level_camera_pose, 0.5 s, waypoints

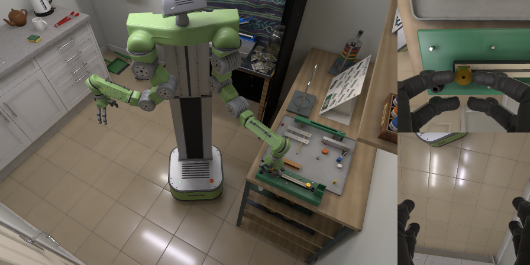R -608 1198 1105, 0 100 0, -29 0 -96, 126, tips 18 -74 147, 18 74 147, -18 74 147, -18 -74 147. L 345 1263 709, 0 100 0, 85 0 -53, 20, tips 18 17 130, 18 -18 130, -18 -12 128, -18 13 129. Base. Camera 1341, -3 79 62, 100 4 0
R348799526500600500471500404126t500500500i500500500m500500500r500500500 L586816427500600500585500447020t500500500i500500500m500500500r500500500 B500500500

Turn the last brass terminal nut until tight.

L591816427500600500586500552022t500502500i500499501m500494502r500505501
